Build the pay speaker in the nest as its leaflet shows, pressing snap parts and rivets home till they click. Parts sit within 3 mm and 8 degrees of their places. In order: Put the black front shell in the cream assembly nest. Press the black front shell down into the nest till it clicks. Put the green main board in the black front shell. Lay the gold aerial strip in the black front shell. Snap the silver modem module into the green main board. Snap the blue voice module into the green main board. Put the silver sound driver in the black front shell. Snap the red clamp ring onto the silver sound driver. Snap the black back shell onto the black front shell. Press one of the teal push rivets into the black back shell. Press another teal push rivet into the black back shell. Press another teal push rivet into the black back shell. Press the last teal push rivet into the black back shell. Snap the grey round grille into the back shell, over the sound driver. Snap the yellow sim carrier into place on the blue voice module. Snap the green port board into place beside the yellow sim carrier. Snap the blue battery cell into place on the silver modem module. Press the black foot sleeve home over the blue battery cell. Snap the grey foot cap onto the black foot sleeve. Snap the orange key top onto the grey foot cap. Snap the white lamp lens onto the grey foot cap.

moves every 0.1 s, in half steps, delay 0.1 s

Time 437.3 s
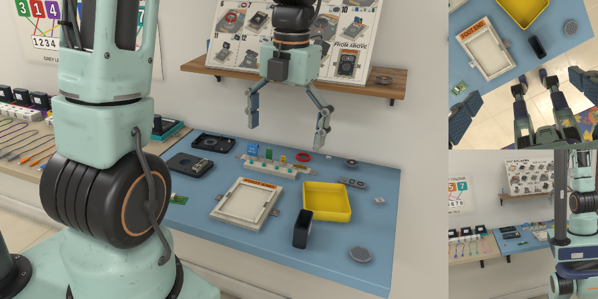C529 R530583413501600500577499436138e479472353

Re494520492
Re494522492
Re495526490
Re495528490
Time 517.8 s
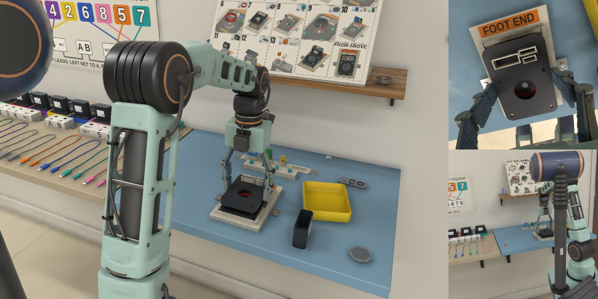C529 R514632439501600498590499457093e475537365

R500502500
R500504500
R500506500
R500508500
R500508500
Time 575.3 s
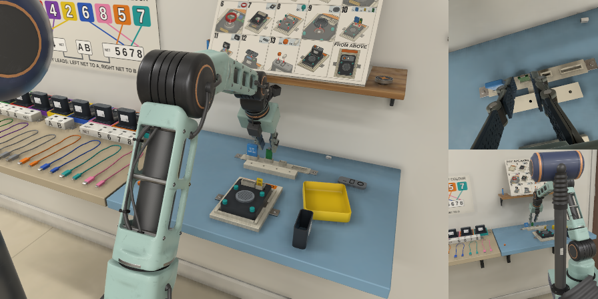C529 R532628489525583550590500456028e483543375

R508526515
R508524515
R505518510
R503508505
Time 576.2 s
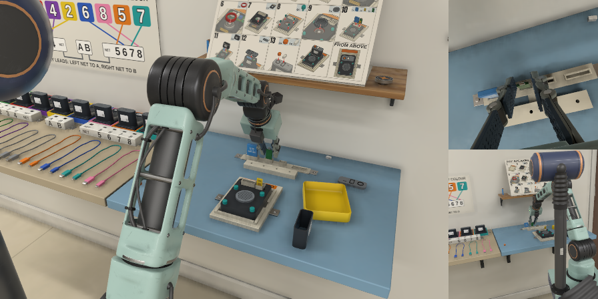C529 R534634493525583551590500456028e485546380

hold
hold
hold
hold
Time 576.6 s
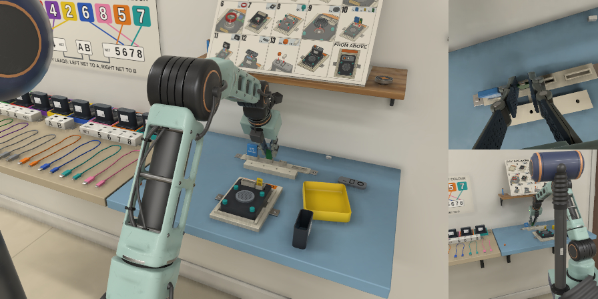C529 R534634493525583551590500456019e485546380

R500488500
R500466500
R497444489
R492432468
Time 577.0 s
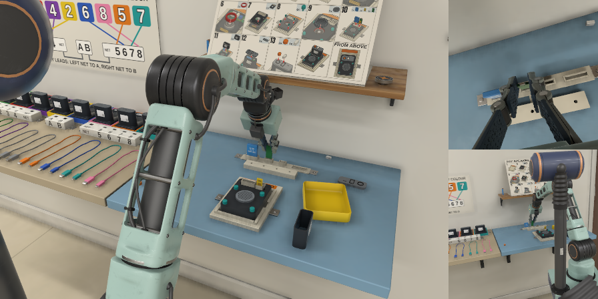C529 R534629492525583551590500456019e485545379

R484436440
R480454409499500502500
R476476389
R471490383
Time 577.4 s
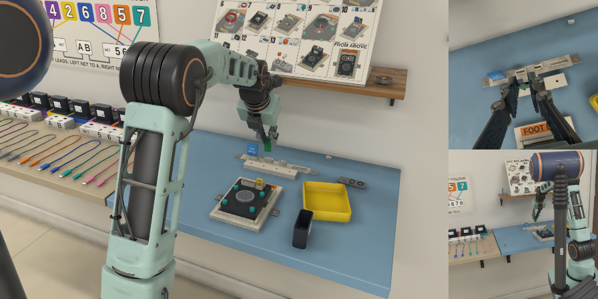C529 R530617477525582551590500456019e480538366

R472502387
R477508393
R482516416
R489528446
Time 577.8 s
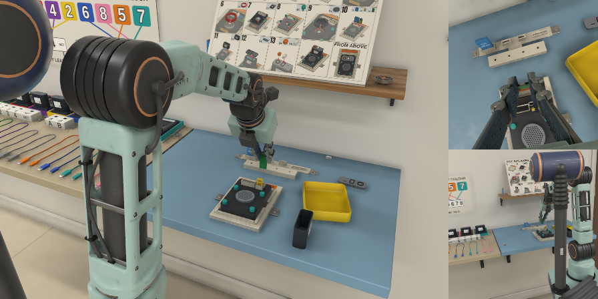C529 R525617453524582552590501456019e471532344

R494528473
R499516491497500501500
hold
R500500500
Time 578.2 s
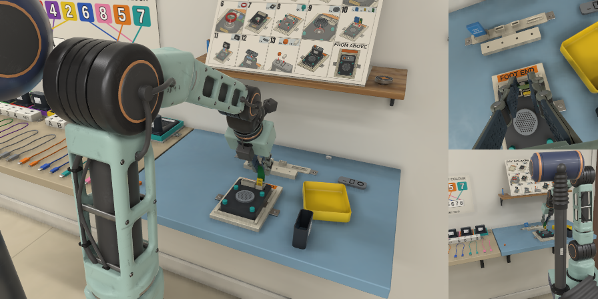C529 R523621448524583550590501456019e469531339

hold
R500500500
R500504500
R500506500
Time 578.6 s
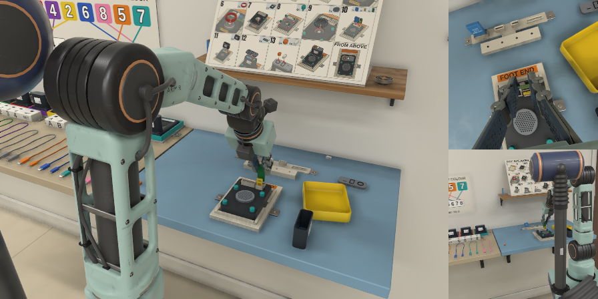C529 R523621448524583550590501456019e469531339

R500508500
R500510500
R500510500
R500510500
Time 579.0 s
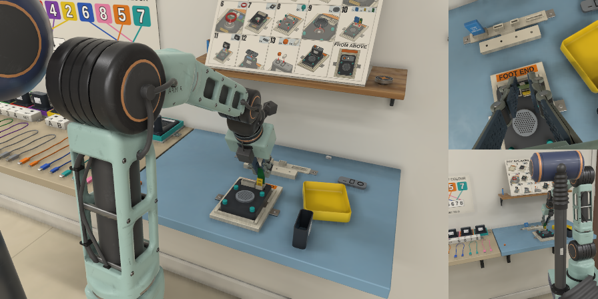C529 R523623448524583550590501456019e469531340

R500508500
R500508500
R500508500
R500508500
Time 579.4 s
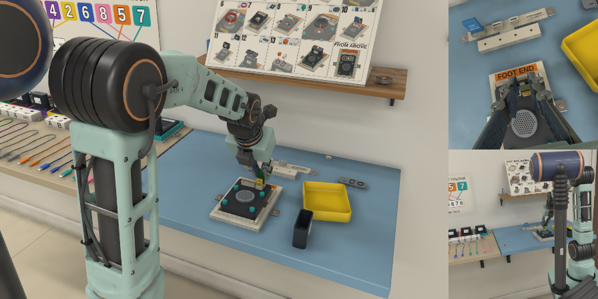C529 R523625448524583550590501457019e470531341

R501508498
R499508497
R499510497
R499512497
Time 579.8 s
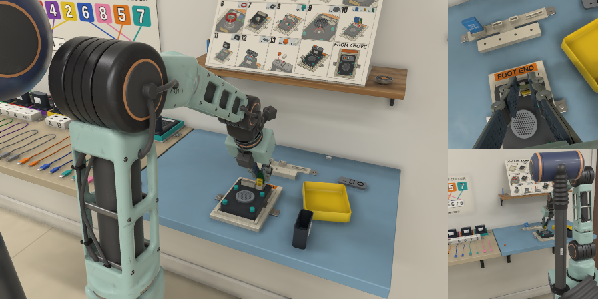C529 R523626448524583551590501457019e470531341

R499514497
R501516498
R501518498
R501520498
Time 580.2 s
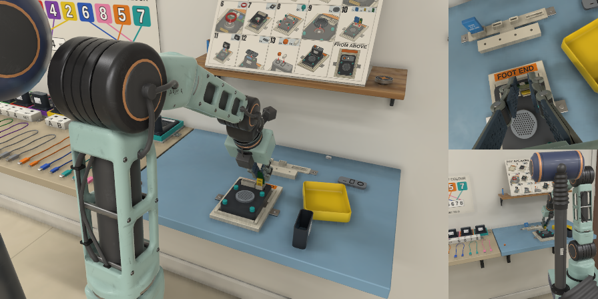C529 R523626448524582551590501457019e470531341

R499522497
hold
R500524500
hold
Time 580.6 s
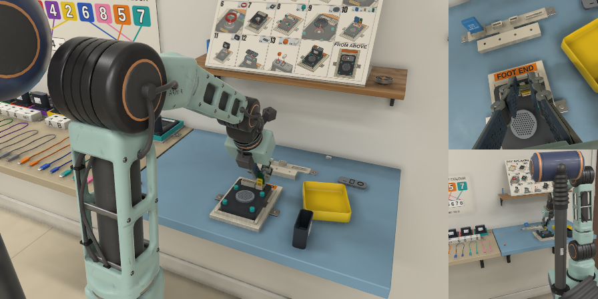C529 R523626448524582552590501457019e470531341

R501502503500500500500
R500502500497500501500
hold
R500502500500500500500
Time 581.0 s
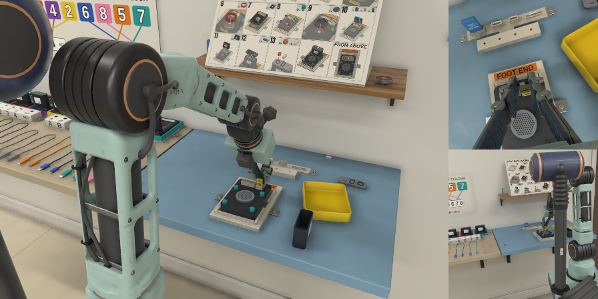C529 R523626448524583551590500457019e470531341

hold
hold
R500502500499500502523
hold
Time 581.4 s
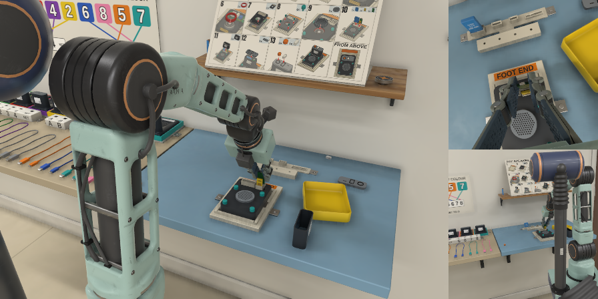C529 R523626448524583551590500457019e470531341

R500500500
hold
R500496500
R500482500
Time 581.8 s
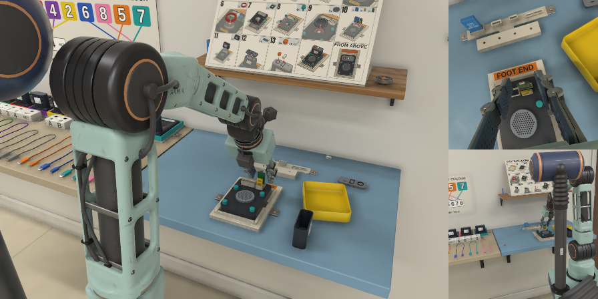C529 R523626448523583551590501457042e470531341

R499466504
R495458522
R491462546
R489478572498500499500
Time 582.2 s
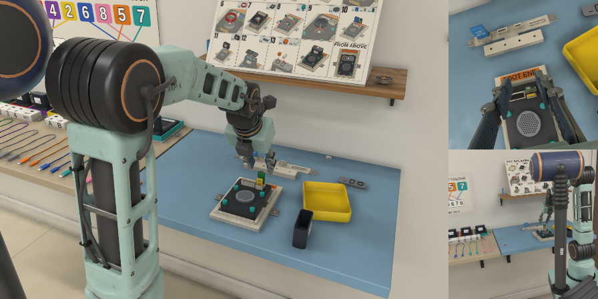C529 R523619451524583551590501457042e469531340

R486492592
R484502604
R483506602
R484512594
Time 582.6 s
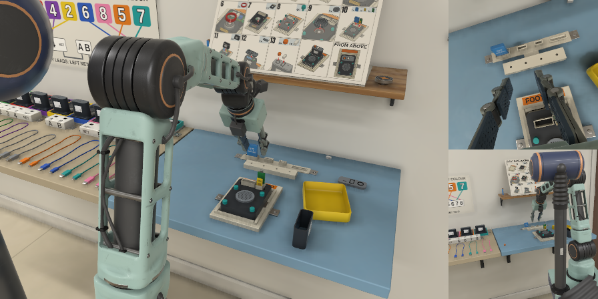C529 R520617471524584549590500456042e474534354

R486520580
R490524562
R494524542
R497514522
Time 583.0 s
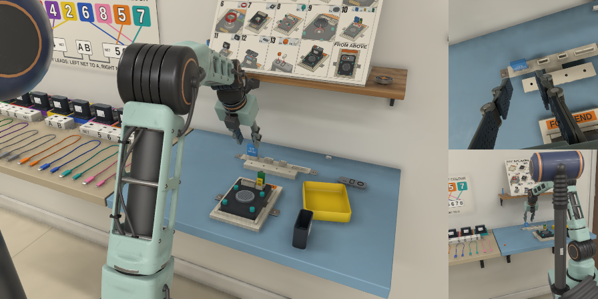C529 R517622487524584549590500456042e478539369

hold
hold
hold
R504508506
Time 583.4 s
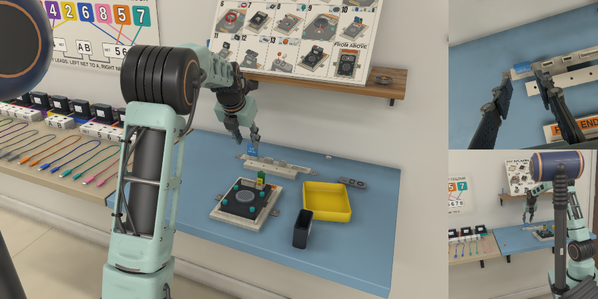C529 R517623489524583550590500457042e478540372

R508516513500502500500
R510520516
R506518513
R507518511
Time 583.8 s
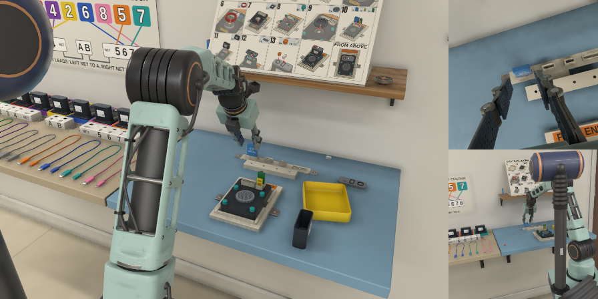C529 R518626491524583550590500456042e479542375

R507518511
R507518511
R505518510
R504514508
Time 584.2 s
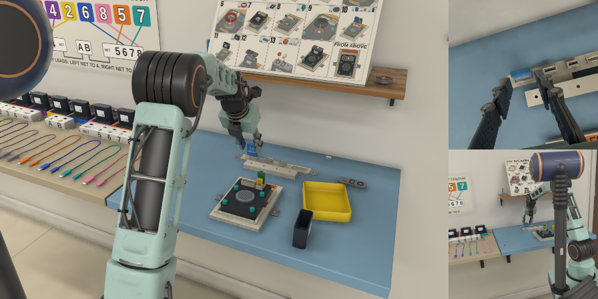C529 R520630494524583550590500456042e480543378

R503508505
hold
hold
hold
R500500500500500500476
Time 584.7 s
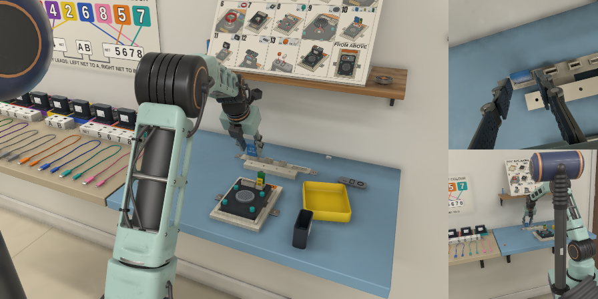C529 R520632495524583550590500456042e480544379

hold
hold
hold
hold
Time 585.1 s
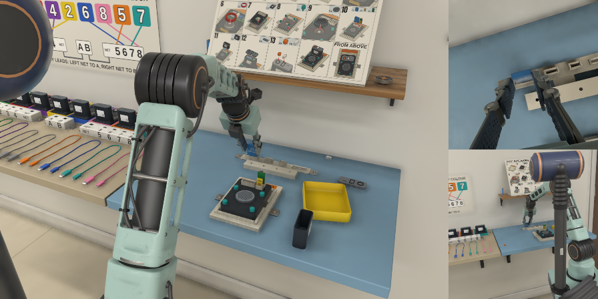C529 R520632495524583550590500456033e480544379

hold
R500488500
R500466500
R498444487
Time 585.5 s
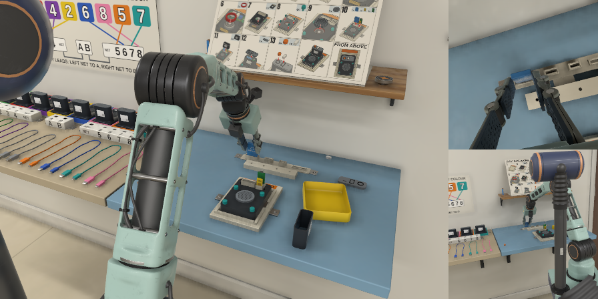C529 R520630495524583550590500456033e480544379

R494430466
R491436438
R489456408
R485476386
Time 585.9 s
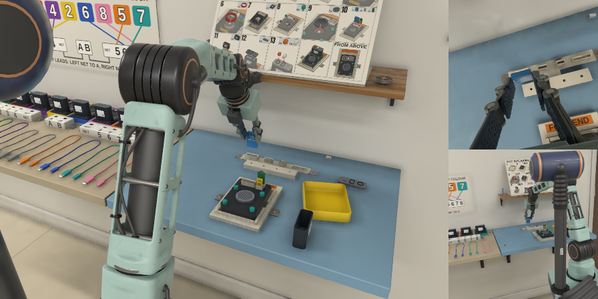C529 R519617485524583550590500456033e478539370

R485492379497498501500
R486506384
R488514391
R489520408
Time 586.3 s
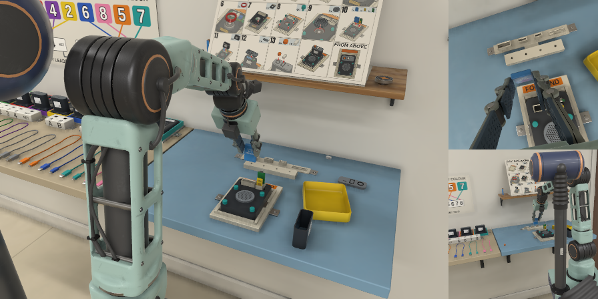C529 R515615459524583551590501457033e471532347

R493524432
R495520458
R497510482
hold
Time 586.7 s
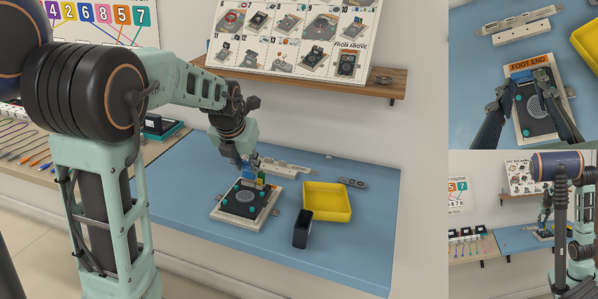C529 R514619446523583550590501457033e466531334

hold
hold
hold
R499502502498500499500
R501506503496500499500
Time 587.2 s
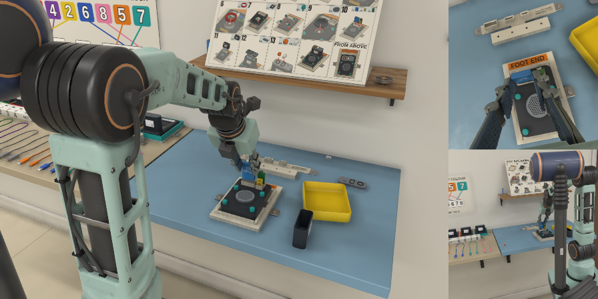C529 R514620446523584549590500457033e466531334

R499508502
R500508500
R500508500
R500510500
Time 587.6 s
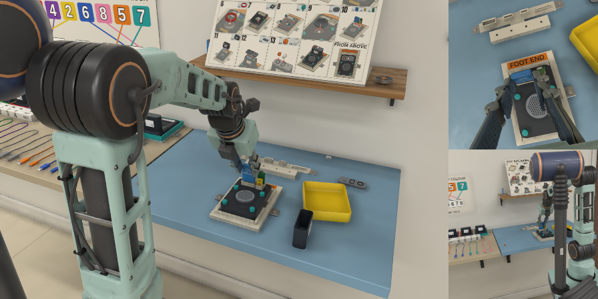C529 R514621446524584548590499457033e467531336

R500510500
R500512500
R500514500
R500514500
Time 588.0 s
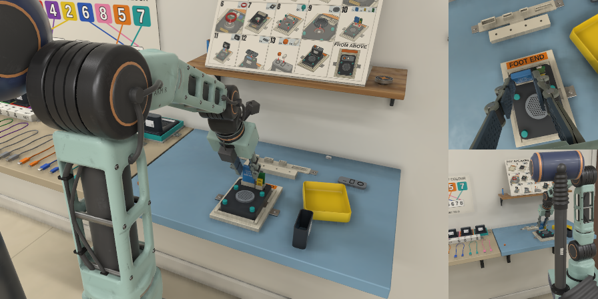C529 R514623446524584549590499457033e467531336

R500516500
R500518500
R500520500
R500522500
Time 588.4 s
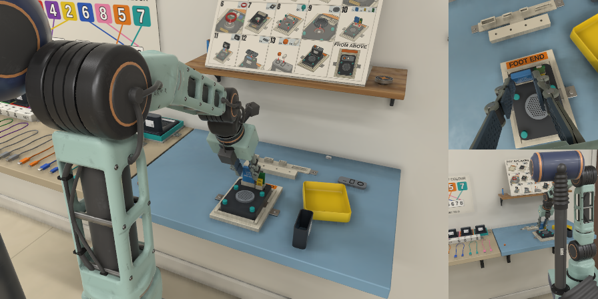C529 R514623446524583549590499457033e467531336

R500522500
R500500500500500500500
R500500500497500501500
hold
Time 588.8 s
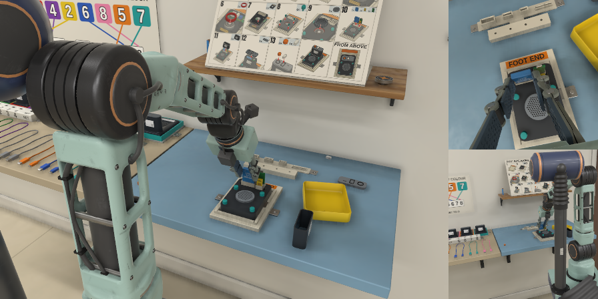C529 R514624446525583549590499457033e467531336

hold
R500502500
hold
R500502500499500502510
R500502500499500502505
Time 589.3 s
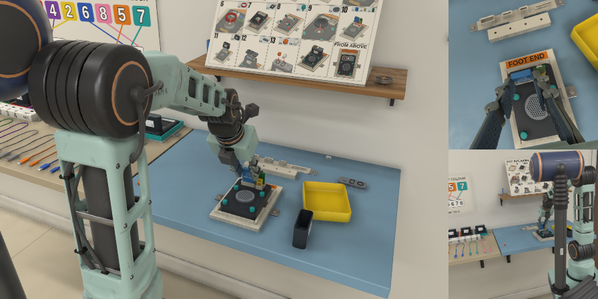C529 R514624446524584549590499457033e467531336

hold
hold
R500494500
R500476500
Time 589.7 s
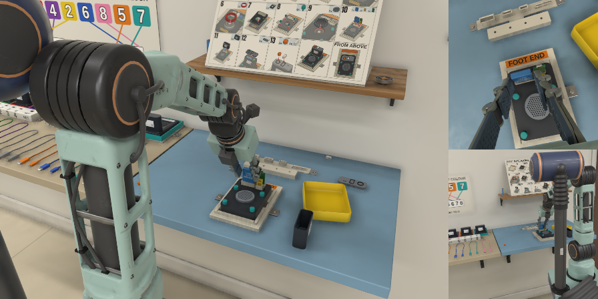C529 R514624446524584548590499457038e467531337

R503458497497500501500
R515452482491500503500
R529456463483498507500
R546468444477498511500
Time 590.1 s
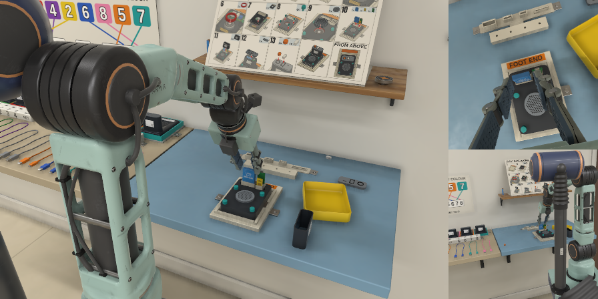C529 R515617445523586546590499457038e466531334

R559482431474498515500
R564494422472498514500
R564502420472498514500
R564514422472498514500
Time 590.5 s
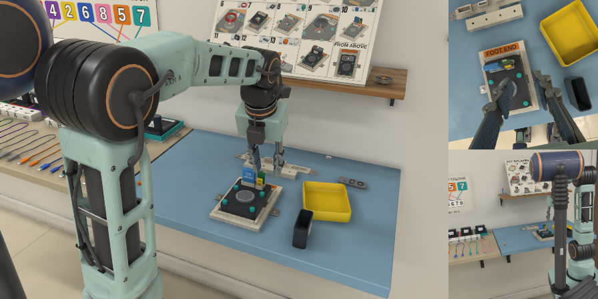C529 R527612430514595529591500458038e469531337

R563526424470498513500
R553536435473498510500
R542542449476498509500
R530542466481498506500
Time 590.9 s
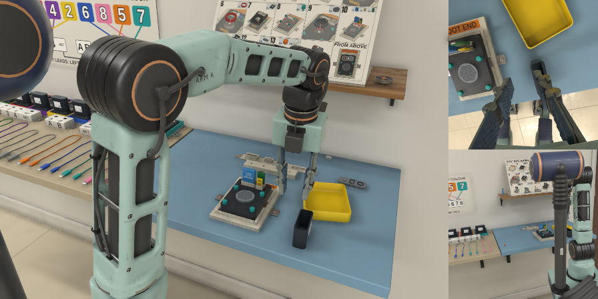C529 R540617414504599510592501460038e476532345

R520538479488500504500
R508520490493500502500
R501506496
hold
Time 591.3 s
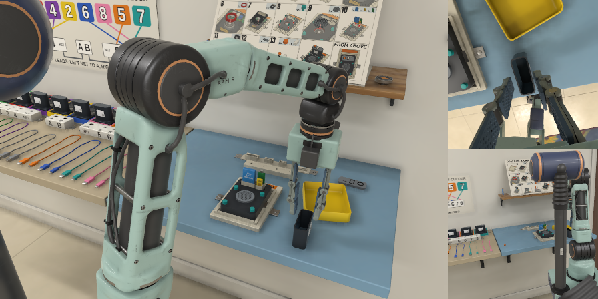C529 R544624408499600500592501460038e481534351

R500500500
R500502500
R500510500
R503518499501500498500
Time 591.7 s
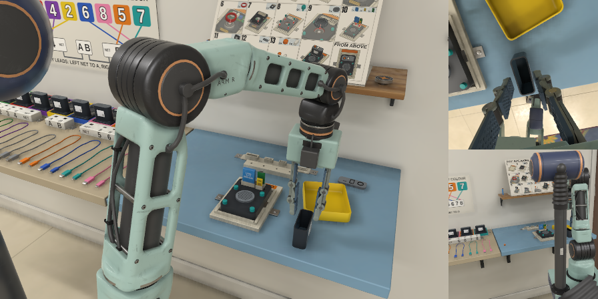C529 R544624408500600499592500461038e481534351

R502526501
R500526500
R500518500
R500510500
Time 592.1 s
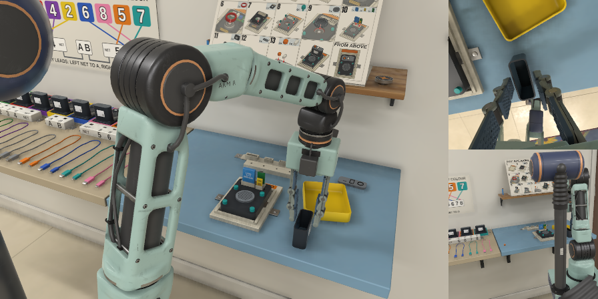C529 R544629408500600500592500461038e481534352

R500504500
R500502500
hold
hold
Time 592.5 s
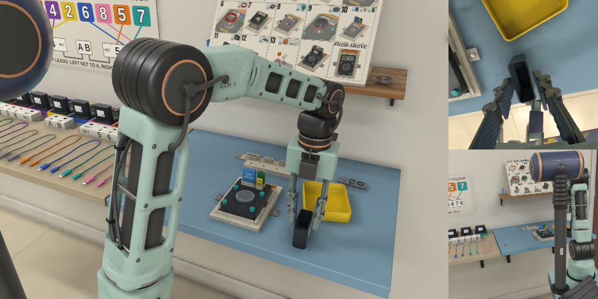C529 R544630408500600500592500461038e481534352

R500500500500500500477
hold
hold
hold
hold
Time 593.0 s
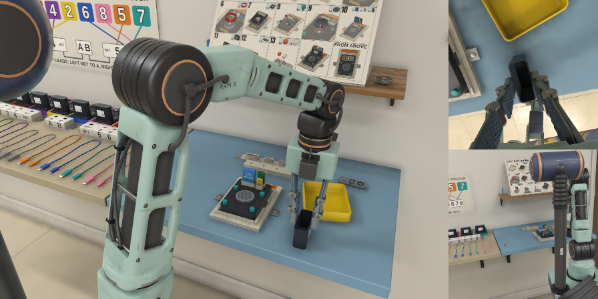C529 R544630408500600500592500461030e481534352

hold
R500496500500504500500
R500478500500514500500
R499458502500524500500
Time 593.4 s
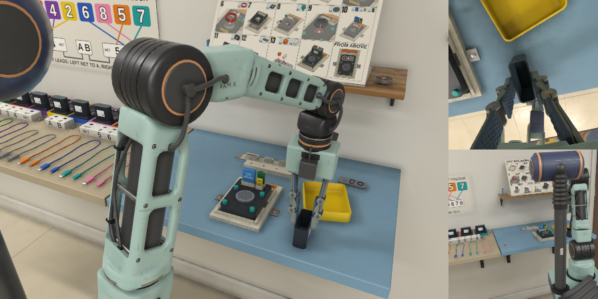C529 R544630408500600500591500458030e481534352

R496446505502536501500
R492440512502546501500
R486434523499554502500
R478432535499560502500
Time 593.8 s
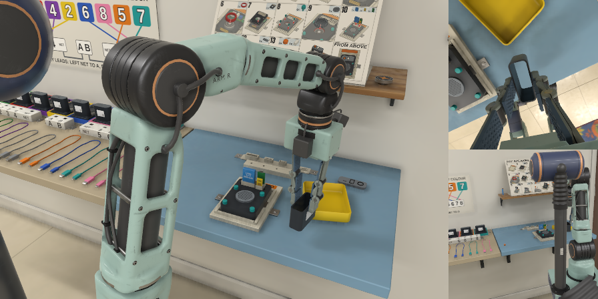C529 R543617410501600501574500433030e479533350

R468444553500564500500
R456458568500568500500
R451480578499570502500
R450494580501570503500
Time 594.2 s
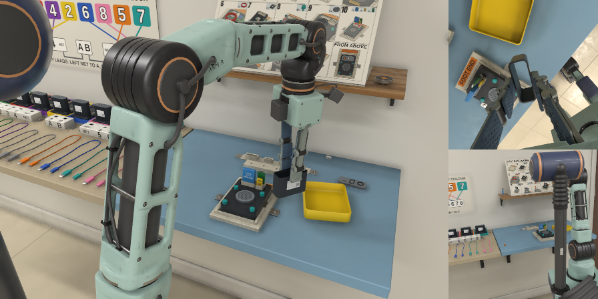C529 R535606423501600500533500406030e479534353

R451502578502566501500
R455502572502562501500
R459504566502556501500
R465506556502550501500
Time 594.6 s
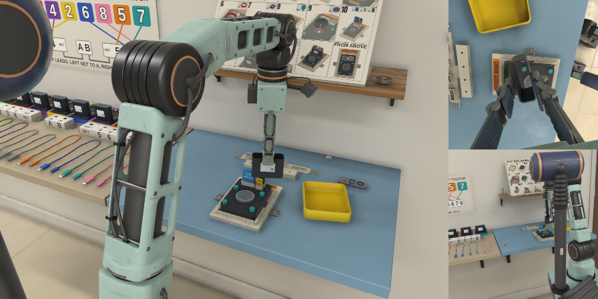C529 R525606439501600501485501401030e479536362

R469508549502542501500
R477508539502534501500
R487506521500518500500
hold
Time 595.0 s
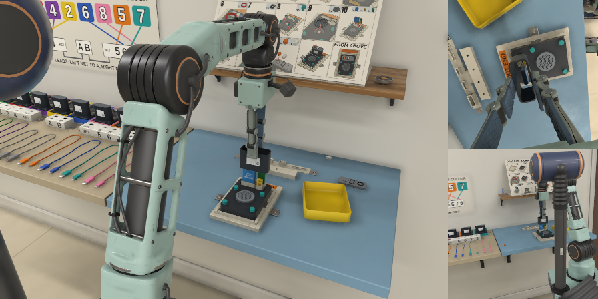C529 R519608449502600501457501410030e478539369

hold
hold
R501506498
R503516497498500499500
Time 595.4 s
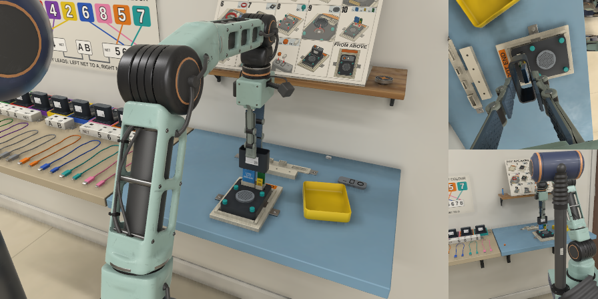C529 R519608449502600501457502410030e478539370

R503528499
R500538500
R500542500
R500538500
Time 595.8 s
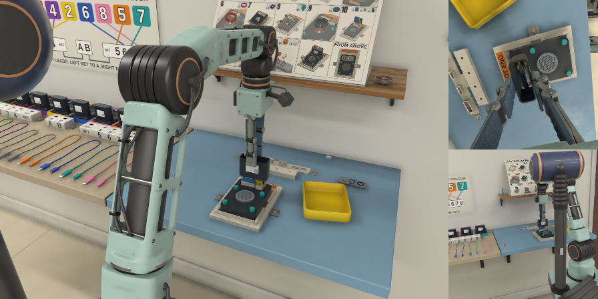C529 R519615449502600500457501410030e478539370

R500524500
hold
R500500500
hold
hold
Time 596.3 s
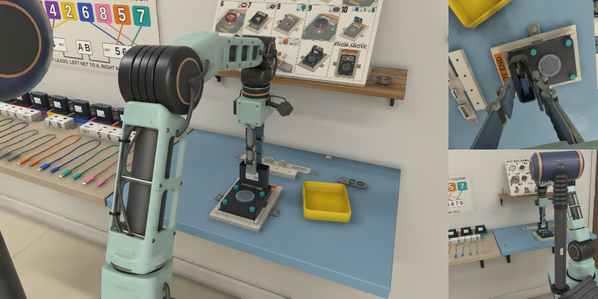C529 R519619449502600500457501410030e478539370

R499500502499500502500
R499502502
R499506502
R500508500
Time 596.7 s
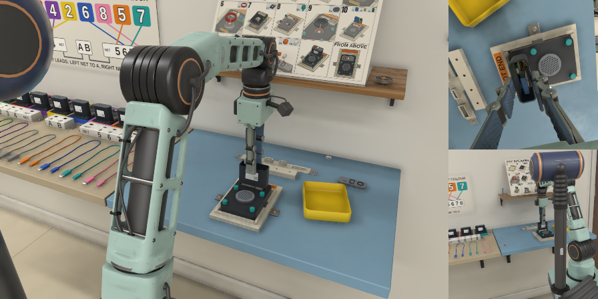C529 R519619449501600500457500410030e478540371

R500508500
R500508500
R500508500
R500508500
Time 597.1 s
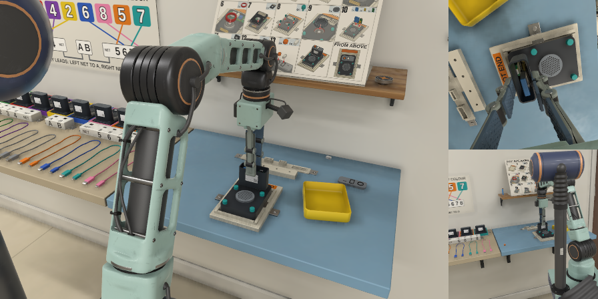C529 R519621449501600500457500410030e478540371

R501508498
R501510498
R501514498
R501518498
